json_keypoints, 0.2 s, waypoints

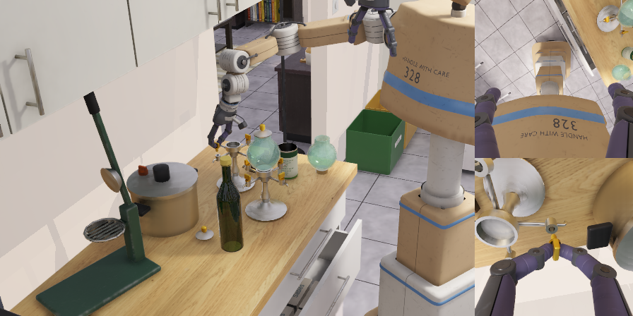R 468 -555 191, 18 -30 -94, 96 26 10, 1, tips 0 -7 145, 0 11 146. L 280 -43 606, 0 0 -100, 0 -100 0, 126, tips 0 75 146, 0 -74 147. Base. Camera 1338 1062 1082, -45 -77 -46, -85 53 -6
{"right": {"points": [446.4, -519.1, 303.3, 458.0, -558.0, 189.9, 477.7, -552.6, 191.9], "thumb": [0.0, -6.6, 144.5], "index": [0.0, 10.5, 145.7]}, "left": {"points": [280.4, -43.6, 726.3, 280.3, -116.3, 606.1, 280.3, 29.8, 606.5], "thumb": [0.0, 74.6, 146.0], "index": [0.0, -74.0, 146.6]}, "base": [0.0, 0.0, 0.000]}

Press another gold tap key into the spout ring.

{"right": {"points": [445.6, -519.3, 303.1, 458.4, -558.0, 189.8, 477.5, -552.4, 191.8], "thumb": [0.0, 20.7, 125.8], "index": [0.0, -31.2, 115.2]}, "left": {"points": [280.7, -43.3, 726.2, 280.6, -116.2, 606.1, 280.6, 29.9, 606.3]}, "base": [-0.7, -0.4, -0.001]}
